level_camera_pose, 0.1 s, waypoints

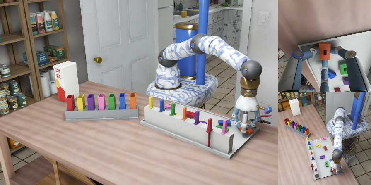R 409 616 1069, -1 100 0, -99 -1 -10, 30, tips 0 -23 146, 20 12 146, -19 11 146. Base. Camera 1611, -1 38 92, 100 4 0
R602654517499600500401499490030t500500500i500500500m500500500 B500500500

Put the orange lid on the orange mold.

R601650518499600501401499489015t500508497i490493495m510495496 B500501500
